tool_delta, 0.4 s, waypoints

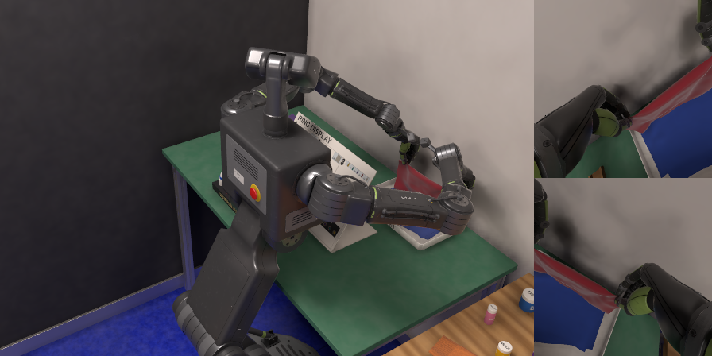R 598 1194 1571, -7 99 8, 82 1 58, 0, tips 17 39 124, 22 53 124, 4 50 121, -12 55 122, -27 57 109. L 488 1197 1743, -2 100 2, -87 -1 -48, 0, tips 18 -39 125, 21 -53 124, 4 -50 122, -13 -55 122, -28 -57 109. Base. Camera 1347, 0 59 81, 100 -1 0

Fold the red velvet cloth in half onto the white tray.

R498481519499500500501t501506499i499494497m500498499r499501499l500500500 L502518518501500500500t501495498i500506498m500500500r500499500l500500500 B500500500
